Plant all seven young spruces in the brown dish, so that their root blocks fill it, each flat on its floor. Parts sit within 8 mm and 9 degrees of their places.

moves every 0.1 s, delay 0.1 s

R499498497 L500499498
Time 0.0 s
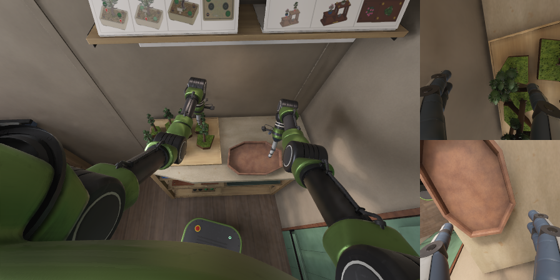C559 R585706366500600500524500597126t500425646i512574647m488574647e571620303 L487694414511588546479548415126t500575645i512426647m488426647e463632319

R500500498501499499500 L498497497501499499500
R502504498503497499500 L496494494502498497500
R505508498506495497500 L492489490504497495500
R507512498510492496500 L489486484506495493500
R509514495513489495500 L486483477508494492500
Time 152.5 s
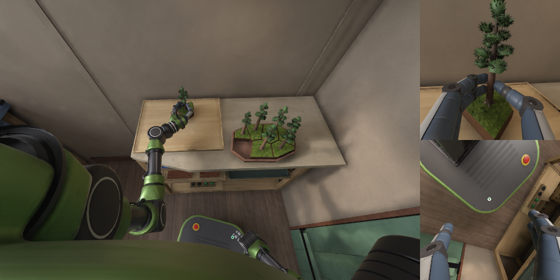C559 R546775243488598516443480579126t500425646i512574647m488574647e576650205 L464669404521507598598500479008t500514644i512489646m488489646e447656268

L478503494500515500500
L486507496500510500500
L492507497
Lt500485494i500513494m500513495
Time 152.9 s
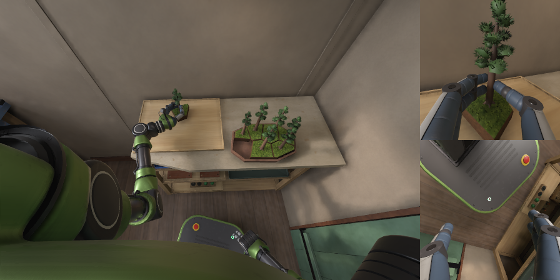C559 R546775243488598516443480579126t500425646i512574647m488574647e576650205 L457670402538507592592500462008t500514644i512489646m488489646e443655275

hold
hold
hold
hold
hold
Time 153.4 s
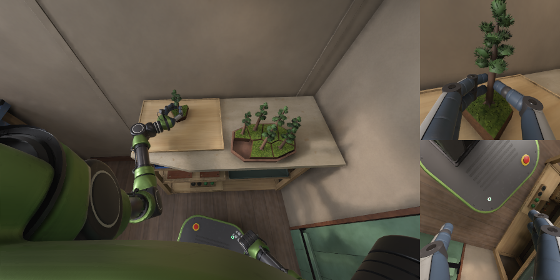C559 R546775243488598516443480579126t500425646i512574647m488574647e576650205 L456671402540507591592500460008t500514644i512489646m488489647e443654277

Lt500492497i500507497m500507498
Lt500499500i500500501m500501500
Lt500501500i500498500m500499500
Lt500503500i500497500m500497500
Lt500503499i500496499m500496499
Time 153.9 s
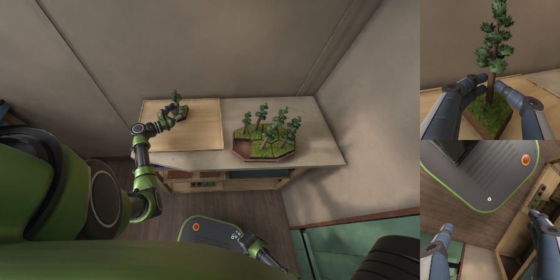C559 R546775243488598516443480579126t500425646i512574647m488574647e576650205 L456671402540507591592500460012t500516645i512487647m488487647e443654277

Lt500508500i500490500m500490500
Lt500510501i500489500m500489500
Lt500506501m500492500
hold
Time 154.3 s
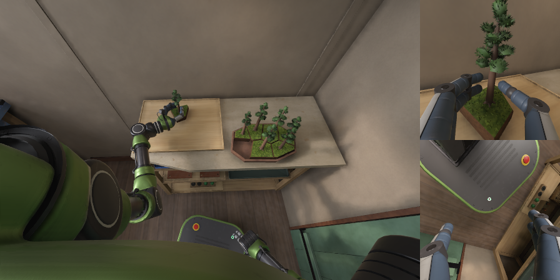C559 R546775243488598516443480579126t500425646i512574647m488574647e576650205 L456671402540507591592500460031t500525645i512477647m488477647e443654276

hold
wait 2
L500500499500498500500
L501500499500495499500t500501500
L502500498500490499500
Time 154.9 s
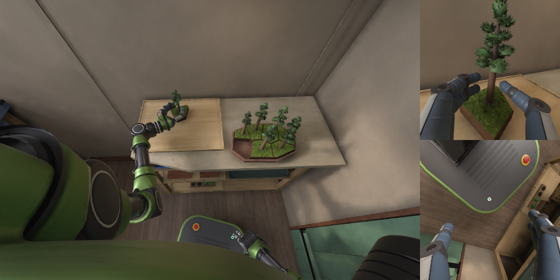C559 R546775243488598516443480579126t500425646i512574647m488574647e576650205 L456671402539507592592500461033t500525645i512476647m488476647e443654276

L503499498499486498500
L504498498499481497500
L504499498499478497500
L504499498500476497500
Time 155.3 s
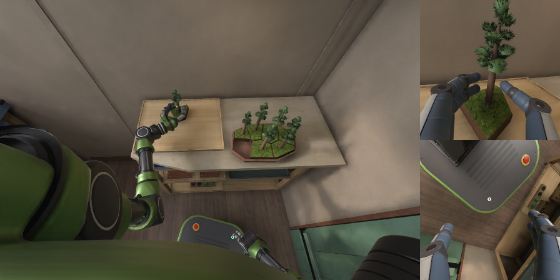C559 R546775243488598516443480579126t500425646i512574647m488574647e576650205 L456671402525508596597498475033t500526645i512476647m488476647e445656271

L504499498501475498500
L503499498501474499500
L504499498501474499500
L503499498500474500500
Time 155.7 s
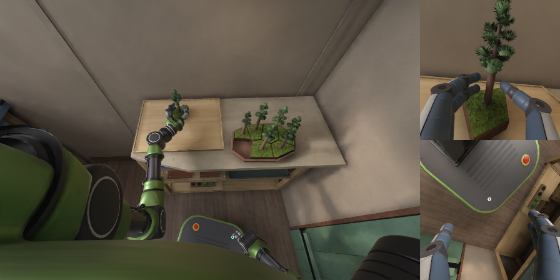C559 R546775243488598516443480579126t500425646i512574647m488574647e576650205 L457671402496507600600495504034t500526645i512476647m488476647e448656261

L503500498500474500500
L503500499500474500500
L503500499500474500500
L504499500500474500500
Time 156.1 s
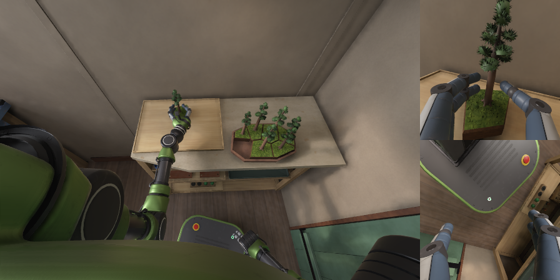C559 R546775243488598516443480579126t500425646i512574647m488574647e576650205 L457671402469507595595495531034t500526645i512476647m488476647e448656259

L504498500501474500500
L504499500501474500500
L503499501500474500500
L503500501500474500500
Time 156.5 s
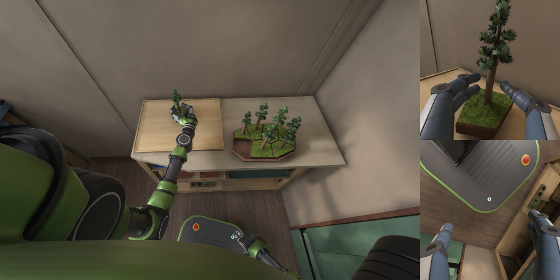C559 R546775243488598516443480579126t500425646i512574647m488574647e576650205 L458671402448507585585495553034t500526645i512476647m488476647e449656262

L503500501500474500500
L503500501499474500500
L503499501499474499500
L503499502498474499500
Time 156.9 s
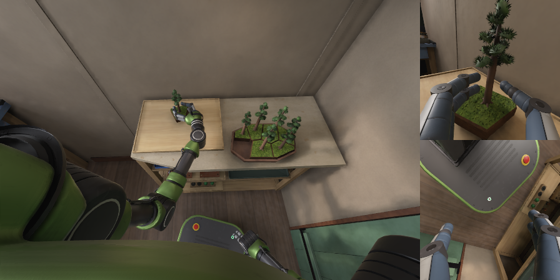C559 R546775243488598516443480579126t500425646i512574647m488574647e576650205 L458671403424507565565495576034t500526645i512476647m488476647e455655274

L503499502498475500500
L502499502498477501500
L501499501497480502500
L501498500497484502500
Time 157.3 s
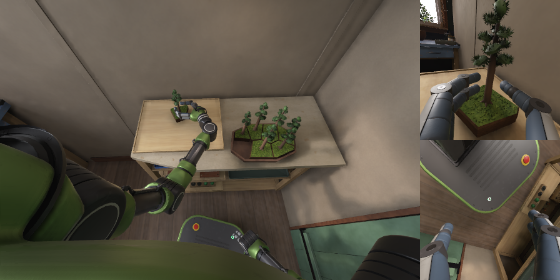C559 R546775243488598516443480579126t500425646i512574647m488574647e576650205 L458671403412507547546497589034t500526645i512476647m488476647e461652284

L501498500498488501500
hold
L500499499499496500500
hold
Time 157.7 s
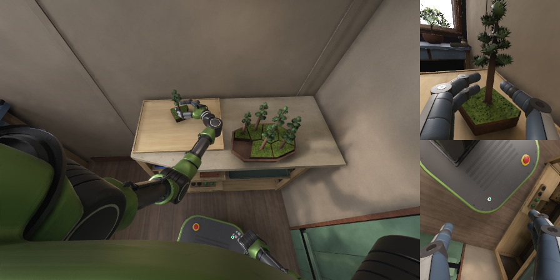C559 R546775243488598516443480579126t500425646i512574647m488574647e576650205 L459671403406507535535500594034t500526645i512476647m488476647e466648292

hold
L499500499500500500500
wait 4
Lt500496500i500504500m500504500
Lt500495500i500505500m500505500
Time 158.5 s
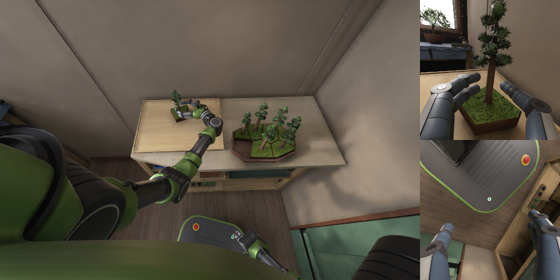C559 R546775243488598516443480579126t500425646i512574647m488574647e576650205 L459671403406507534534500594032t500525645i512476647m488476647e466648292

Lt500495500i500505500m500505500
Lt500495500i500505500m500505500
Lt500495500i500505500m500505500
Lt500495500i500505500m500505500
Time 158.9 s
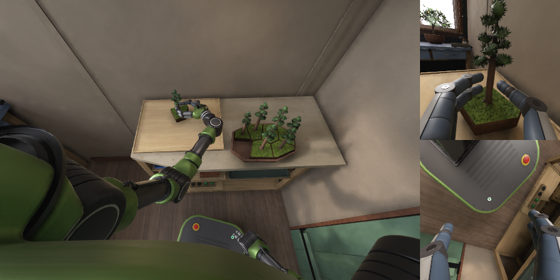C559 R546775243488598516443480579126t500425646i512574647m488574647e576650205 L459671403406507534534500594020t500519645i512482647m488483647e466648292

Lt500495500i500505500m500505500
Lt500495500i500505500m500505500
Lt500495500i500505500m500505500
Lt500499500i500503500m500500499
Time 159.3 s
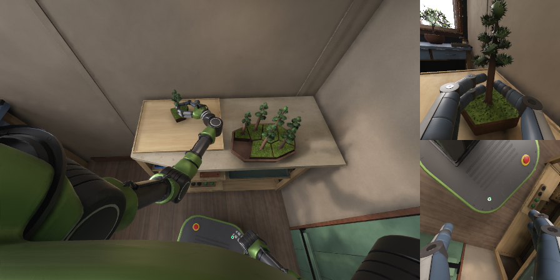C559 R546775243488598516443480579126t500425646i512574647m488574647e576650205 L459671403406507534534500594010t500514646i512487647m488487647e466648292

Lt500494497i500505498m500505498
L498500500t500488494i500510496m500510496
Lt500483492i500513494m500514495
Li500513494
Li500513494m500514495
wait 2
L499491499
L499481500
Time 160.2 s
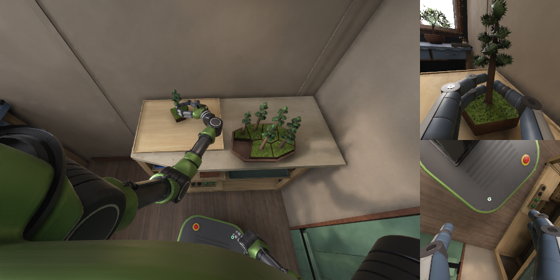C559 R546775243488598516443480579126t500425646i512574647m488574647e576650205 L458671403406507534534500594008t500512645i512488646m488488647e466648292

L499470499
L500464498500501500500
L504468494500504500500
L508476488500507500500
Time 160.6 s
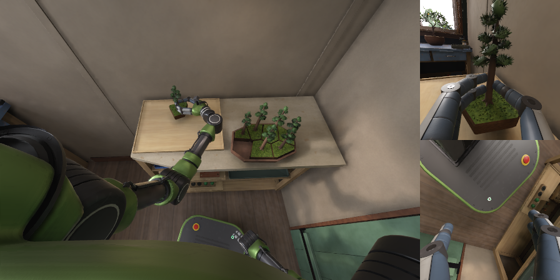C559 R546775243488598516443480579126t500425646i512574647m488574647e576650205 L458662402407508535535500594008t500512645i512488646m488488647e465649290

L513486480500512500500
L518493472501517501500
L522498465501522501500
L524500460502524501500
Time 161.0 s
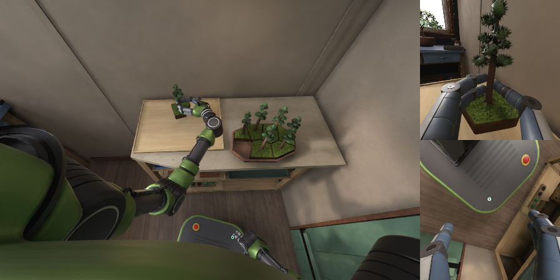C559 R546775243488598516443480579126t500425646i512574647m488574647e576650205 L464659396413507549549500587007t500512645i512488646m488488647e460653278

L525500457501526500500
L524500456502526500500
L524500457502526500500
L524501457502526501500
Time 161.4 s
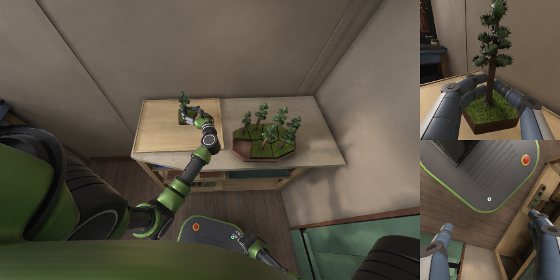C559 R546775243488598516443480579126t500425646i512574647m488574647e576650205 L472659384430507571571499570007t500512645i512488646m488488647e450656261

L524500458502527500500
L524500458503527500500
L524499459503527500500
L524500461503527500500
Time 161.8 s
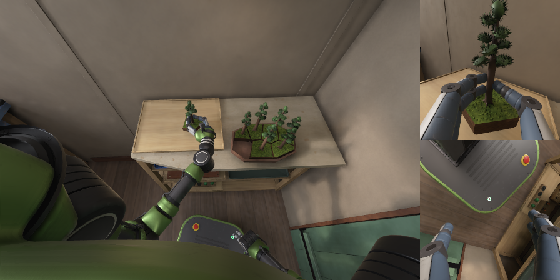C559 R546775243488598516443480579126t500425646i512574647m488574647e576650205 L480660372453505588588498548007t500512645i512488646m488488647e439655246

L525500463503526500500
L525499465502526500500
L526499467502527500500
L527498469501527500500
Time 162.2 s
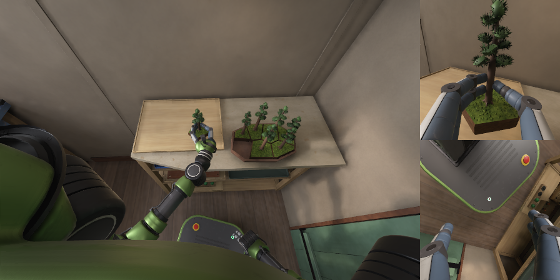C559 R546775243488598516443480579126t500425646i512574647m488574647e576650205 L489660361479503598598497522007t500512645i512488646m488488647e430652235

L529499471501527500500
L530500474499527501500
L532500477499527502500
L533501479498527502500
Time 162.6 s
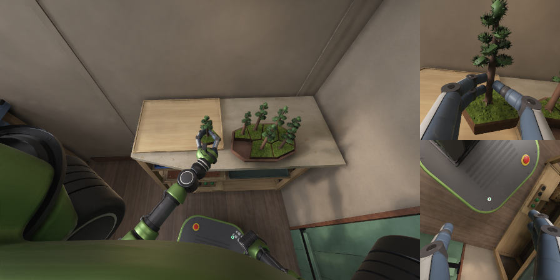C559 R546775243488598516443480579126t500425646i512574647m488574647e576650206 L499659353507502600600497493007t500512645i512488646m488488647e427649229

L534501482498527502500
L535500484498527502500
L536500487498527502500
L537500490498527502500
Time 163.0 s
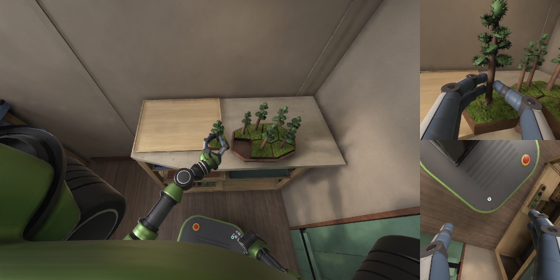C559 R546775243488598516443480579126t500425646i512574647m488574647e576650206 L510660347534505594594499466007t500512645i512488646m488488647e430649228

L539500493499527502500
L540499496499527501500
L541499500500527501500
L541499503500526500500
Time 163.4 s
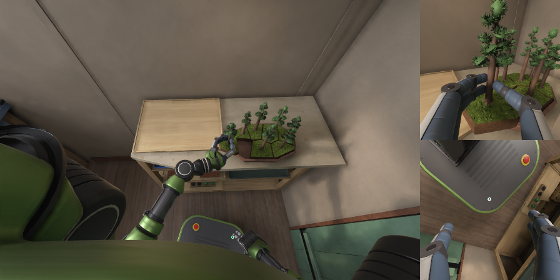C559 R546775243488598516443480579126t500425646i512574647m488574647e576650206 L523660345559507580581500441007t500512645i512488646m488488647e436652235

L539499506500524500500
L535499508500522500500
L527499507500517500500
L520499506500513500500
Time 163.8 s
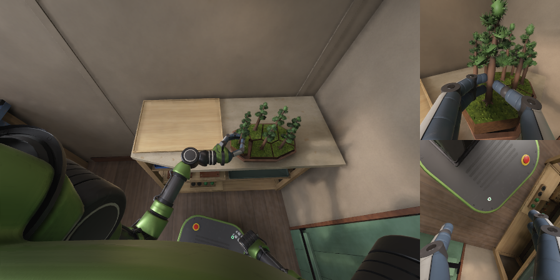C559 R546775243488598516443480579126t500425646i512574647m488574647e576650205 L534660347577507564564500423007t500512645i512488646m488488647e443656247

L512499503
Lt500485493m500514493
L502498500
hold
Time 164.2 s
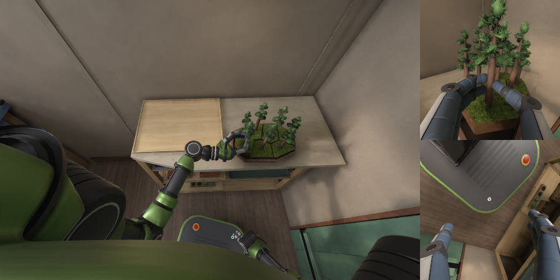C559 R546775243488598516443480579126t500425646i512574647m488574647e576650205 L538660348581507559559500419007t500513645i512488646m488488646e445656251

hold
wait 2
L499501499500499501500
L499504499500498501500
L499508499
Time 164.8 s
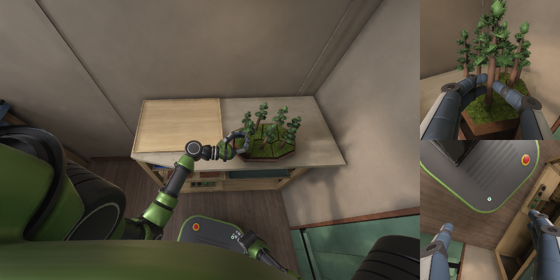C559 R546775243488598516443480579126t500425646i512574647m488574647e576650205 L538660348580507559560500420007t500512645i512488646m488488646e445656251

L499511499
L499515499
L499517499
L499519500
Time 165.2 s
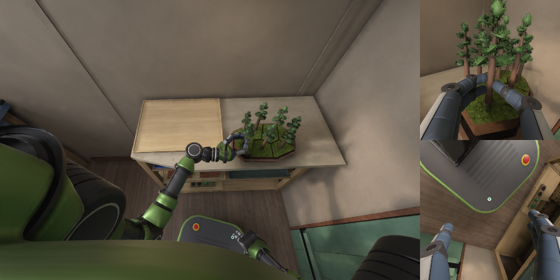C559 R546775243488598516443480579126t500425646i512574647m488574647e576650205 L538664348579508560560501420007t500512645i512488646m488488646e444656251

L500517500
L500515500
L500511499
L499507499
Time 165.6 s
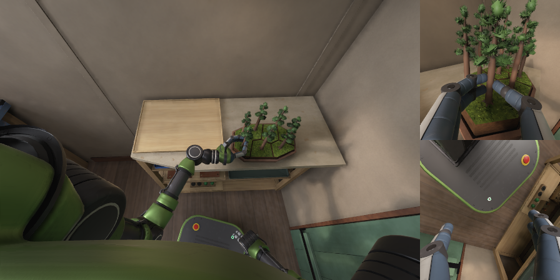C559 R546775243488598516443480579126t500425646i512574647m488574647e576650205 L538670348579508560560501420007t500512645i512488646m488488646e445656251

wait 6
Lt500493497i500507497m500507497
Lt500499500i500501500m500501500
Lt500501500i500499500m500499500
L500500499t500502500i500497500m500497500
Lt500503500i500496500m500496500
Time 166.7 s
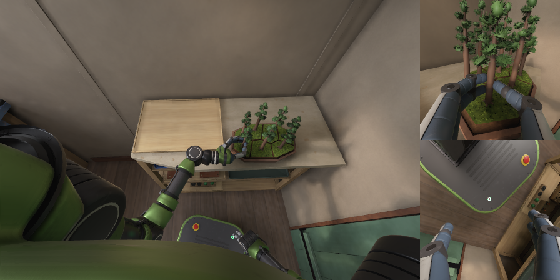C559 R546775243488598516443480579126t500425646i512574647m488574647e576650205 L538671348579508560560501420011t500514645i512487647m488486647e445656251

Lt500508500i500491500m500492500
Lt500510500i500490500m500491500
hold
hold
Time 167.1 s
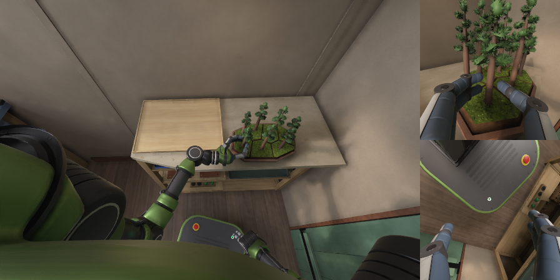C559 R546775243488598516443480579126t500425646i512574647m488574647e576650205 L538671348579508560560501420030t500524645i512477647m488478646e445656251

Lm500498500
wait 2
L492499494
L484498488500499500500
L473496479500497500500
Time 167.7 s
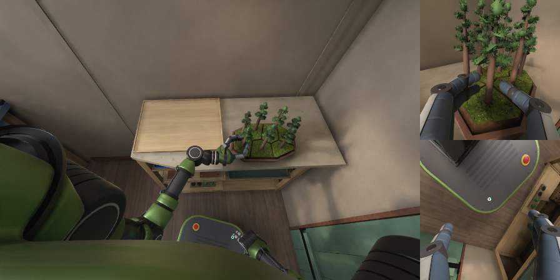C559 R546775243488598516443480579126t500425646i512574647m488574647e576650205 L537671347579508560560501420033t500525645i512475647m488476646e444656250

L465493473500493500500
L457488466500487499500
L453483462500481499500
L453479461500478499500
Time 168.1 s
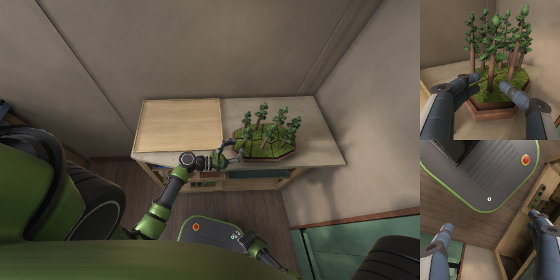C559 R546775243488598516443480579126t500425646i512574647m488574647e576650205 L526669339574508566567500425033t500525645i512475647m488476646e438653234

L456477463501479500500
L464480470501482500500
L473484478501486500500
L483490487500491500500
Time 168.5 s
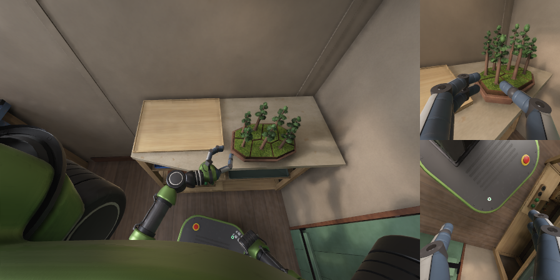C559 R546775244488598516443480579126t500425646i512574647m488574647e576650206 L514663330560508580580501440033t500525645i512475647m488476646e429646220

hold
hold
L499499499
hold
